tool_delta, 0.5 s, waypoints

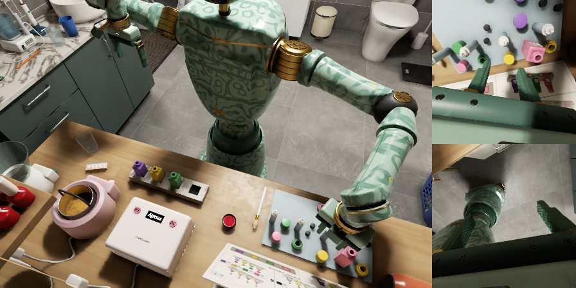R -325 521 809, 0 100 0, -84 0 54, 110. L 271 679 212, -1 100 0, 67 1 -74, 46. Base. Camera 805, -3 79 61, 100 4 0

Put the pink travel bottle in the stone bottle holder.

R500500500 L525559502499501492500 B500500500
